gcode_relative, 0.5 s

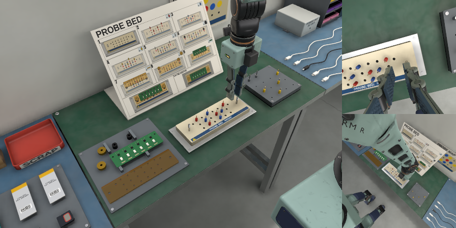R 468 -70 93, 0 0 -100, 6 -100 0, 20. Base. Camera -8 411 690, 61 -32 -72, -51 -86 -5

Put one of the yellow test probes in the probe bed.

G91 G1 X2.6 Y-101.6 Z-1.6 A0.0 B0.0 C0.0 S19.5
